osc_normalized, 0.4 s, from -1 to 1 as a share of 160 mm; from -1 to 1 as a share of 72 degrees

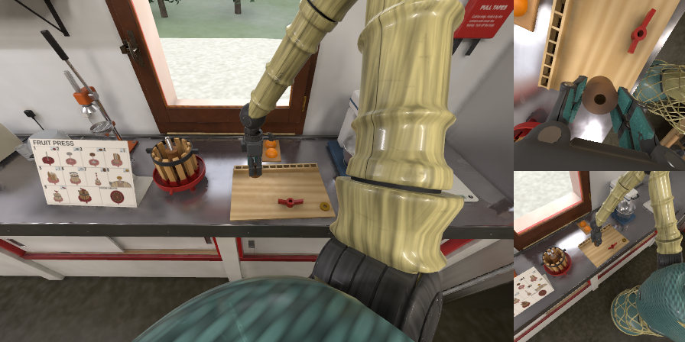R 564 -419 195, -1 -1 -100, -84 54 0, 51. Base. Head -40 45. Camera 113 -52 752, 54 -45 -71, -64 -77 0

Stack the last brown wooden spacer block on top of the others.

[0.521, 0.338, 0.224, 0.000, 0.000, 0.000, 0.25, 0.000, 0.000, 0.000, 0.000, 0.000]
